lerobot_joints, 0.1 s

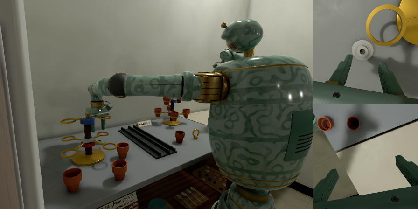R joints 129 59 -93 107 -119 133 -88, 454 -298 317, 1 0 -100, 100 0 1, 110. L joints 100 58 -102 58 125 -94 46, 562 526 84, 0 -1 -100, -32 95 -1, 50. Torso joints 255. Base. Camera -361 701 408, 85 -49 -20, -49 -87 4
{"right_j1.pos": 129.5, "right_j2.pos": 58.8, "right_j3.pos": -93.5, "right_j4.pos": 107.2, "right_j5.pos": -118.7, "right_j6.pos": 132.5, "right_j7.pos": -88.2, "right_grip.pos": 100, "left_j1.pos": 100.3, "left_j2.pos": 58.3, "left_j3.pos": -102.0, "left_j4.pos": 57.7, "left_j5.pos": 125.1, "left_j6.pos": -94.1, "left_j7.pos": 46.0, "left_grip.pos": 46, "t1.pos": 255.4, "forward.pos": 0.0, "left.pos": 0.0, "turn_left.pos": 0.0}

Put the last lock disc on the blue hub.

{"right_j1.pos": 129.5, "right_j2.pos": 58.8, "right_j3.pos": -93.5, "right_j4.pos": 107.2, "right_j5.pos": -118.7, "right_j6.pos": 132.6, "right_j7.pos": -88.2, "right_grip.pos": 100, "left_j1.pos": 95.0, "left_j2.pos": 54.9, "left_j3.pos": -100.1, "left_j4.pos": 53.0, "left_j5.pos": 123.4, "left_j6.pos": -89.8, "left_j7.pos": 34.9, "left_grip.pos": 46, "t1.pos": 255.5, "forward.pos": 0.0, "left.pos": 0.0, "turn_left.pos": 0.0}
